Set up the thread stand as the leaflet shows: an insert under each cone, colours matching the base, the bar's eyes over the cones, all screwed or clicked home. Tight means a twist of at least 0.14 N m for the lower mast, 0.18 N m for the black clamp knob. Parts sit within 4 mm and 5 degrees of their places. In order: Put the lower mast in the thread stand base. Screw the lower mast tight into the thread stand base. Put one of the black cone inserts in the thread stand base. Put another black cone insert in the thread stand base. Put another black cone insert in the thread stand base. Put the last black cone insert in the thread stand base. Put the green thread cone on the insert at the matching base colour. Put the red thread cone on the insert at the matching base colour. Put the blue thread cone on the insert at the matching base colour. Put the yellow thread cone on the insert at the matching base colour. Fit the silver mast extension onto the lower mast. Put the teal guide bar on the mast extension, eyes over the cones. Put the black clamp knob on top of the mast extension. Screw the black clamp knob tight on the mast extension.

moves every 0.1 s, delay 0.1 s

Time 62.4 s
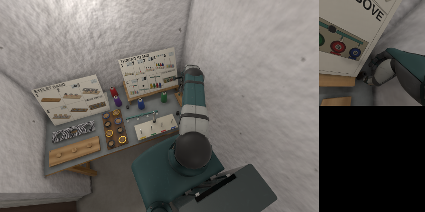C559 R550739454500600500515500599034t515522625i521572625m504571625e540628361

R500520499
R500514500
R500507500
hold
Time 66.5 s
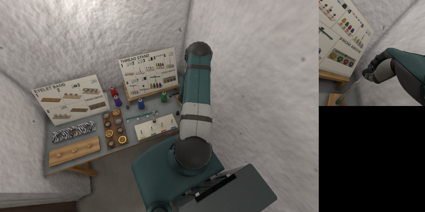C559 R541707419507583555510445583016t515532624i521565625m504562625e538591360

R485525452496498500500
R483521452492498501500
R482515451486497502500
R482509451480497502500
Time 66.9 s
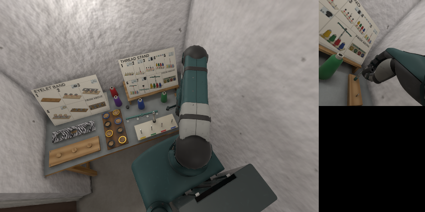C559 R534716397504589545507455589016t515532624i521565625m504562625e535594361

R483505451476497502500
R484503452475496502500
R485503453477496501500
R488504458482497501500
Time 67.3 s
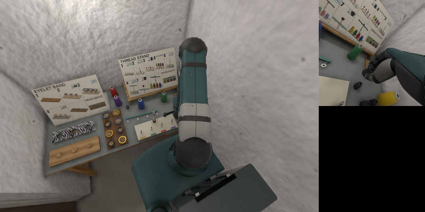C559 R528718374501599513503487599016t515532624i521565625m504562625e531583358

R491504465487498501500
R494505474493499500500
R497506482497499500500
R498504491498499500500
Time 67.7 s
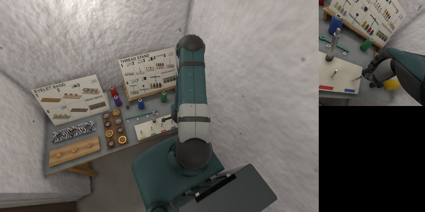C559 R525720362500600501501499600016t515532624i521565625m504562625e529583358

hold
hold
R500500500
R500501500
R500505499
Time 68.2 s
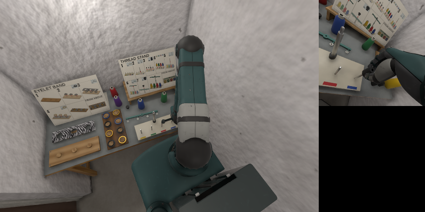C559 R525721361500600500501500600016t515532624i521565625m504562625e529583358

R499510498501501501500
R499512499
R500514500
R500521500
